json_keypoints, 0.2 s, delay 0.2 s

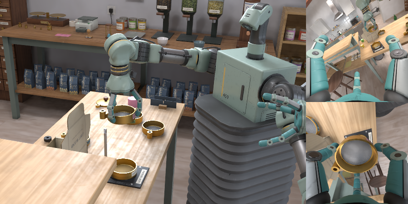R 556 -49 229, -4 3 -100, -11 99 3, 93, tips 0 -56 147, 47 27 146, -46 27 147. L 269 340 344, 80 -60 -7, -60 -80 -4, 142, tips 0 82 147, 71 -41 147, -71 -41 147. Base. Camera 1004 1058 801, -42 -81 -40, -90 44 4
{"right": {"points": [560.0, -51.8, 349.3, 561.6, -104.8, 227.7, 549.7, 7.7, 231.2], "thumb": [0.0, -56.1, 146.6], "index": [47.1, 27.1, 146.4], "middle": [-46.2, 26.5, 146.6]}, "left": {"points": [172.8, 411.7, 352.5, 219.8, 275.2, 340.6, 317.4, 404.4, 347.5], "thumb": [0.0, 82.0, 146.6], "index": [71.1, -41.0, 146.5], "middle": [-71.1, -41.0, 146.5]}, "base": [0.0, 0.0, 0.000]}

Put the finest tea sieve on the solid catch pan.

{"right": {"points": [574.8, -6.4, 335.3, 561.6, -50.7, 214.2, 578.0, 46.1, 216.8], "thumb": [0.0, -40.7, 145.8], "index": [27.1, 14.1, 143.4], "middle": [-26.7, 15.0, 143.9]}, "left": {"points": [172.9, 411.5, 352.7, 219.7, 275.0, 340.7, 317.4, 404.2, 348.0]}}
